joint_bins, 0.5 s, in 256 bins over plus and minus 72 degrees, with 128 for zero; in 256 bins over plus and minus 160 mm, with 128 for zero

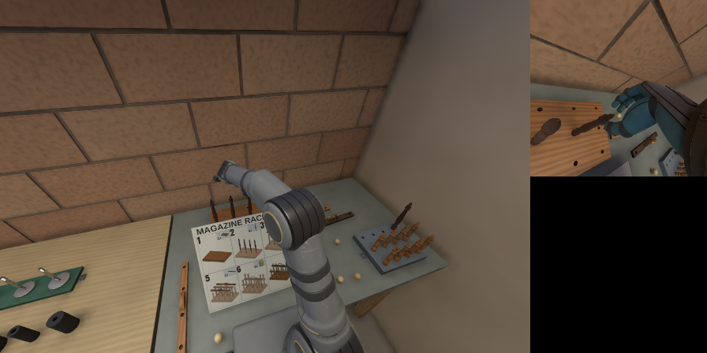R joints -11 27 6 86 -46 55 84, 583 48 204, 4 -4 -100, 71 -70 5, 27, tips 12 20 104, 20 59 105, 5 60 105. Torso joints 574. Base. Camera 23 135 720, 76 -22 -61, -28 -96 0

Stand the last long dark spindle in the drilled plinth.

140 111 123 133 137 134 114 86 128 128 128 128 128 128 128 128 128 128 128 128 128
